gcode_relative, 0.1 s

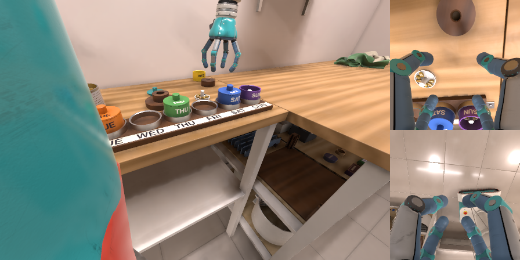R 241 -622 103, 1 1 -100, -65 76 0, 30, tips 0 -22 123, 22 0 123, 0 21 123, -22 0 123. L 495 433 85, -7 2 -100, 90 44 -6, 76, tips 0 45 123, 45 0 123, 0 -44 123, -45 0 123. Base. Head 54 34. Camera 129 71 173, 49 66 -56, 80 -59 0

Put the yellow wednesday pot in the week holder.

T1 G91 G1 X0.0 Y0.0 Z0.0 A0.0 B0.0 C0.0 S29.7
T2 G91 G1 X2.2 Y6.5 Z-1.5 A-0.2 B-0.1 C-4.5 S76.0
